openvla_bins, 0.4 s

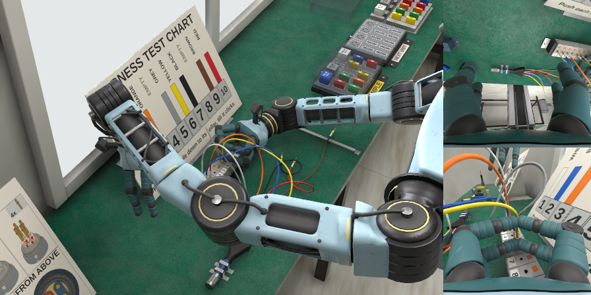R -4 16 1470, -74 46 -49, -67 -53 52, 0, tips 19 -5 109, 19 6 109, -19 5 109, -19 -4 109. L -127 75 1274, 32 70 64, 33 -71 62, 112, tips 19 66 131, 19 -66 131, -19 -66 131, -19 66 131. Base. Camera 1121, 1 -71 -70

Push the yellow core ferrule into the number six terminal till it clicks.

128 129 130 128 128 128 0 128 130 126 128 127 125 128 126 125 128 130 125 128 128 128 128 128 128 255 128 128 128 128 128 128 128 128 128 128 128 128 128 128 128
